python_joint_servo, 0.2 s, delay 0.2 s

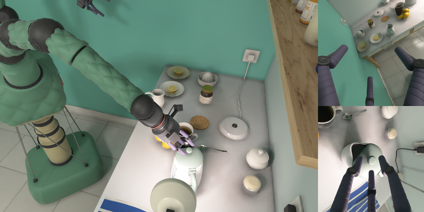R joints 57 37 10 61 21 23 40, 495 -806 206, 53 -31 -79, 69 -39 61, 40. L joints -4 -7 27 116 78 28 58, 501 32 416, 52 -70 -50, -79 -61 2, 102. Torso joints 261. Camera 169 -1190 869, 35 64 -69, 88 -48 1
right.servo_j([0.999, 0.643, 0.177, 1.067, 0.373, 0.407, 0.702])
right.gripper.move(0.040)
left.servo_j([-0.065, -0.129, 0.473, 2.029, 1.365, 0.480, 1.013])
left.gripper.move(0.102)
torso.move(0.261)

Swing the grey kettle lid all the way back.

right.servo_j([0.996, 0.701, 0.164, 1.014, 0.363, 0.409, 0.714])
left.servo_j([-0.064, -0.130, 0.473, 2.030, 1.365, 0.481, 1.013])
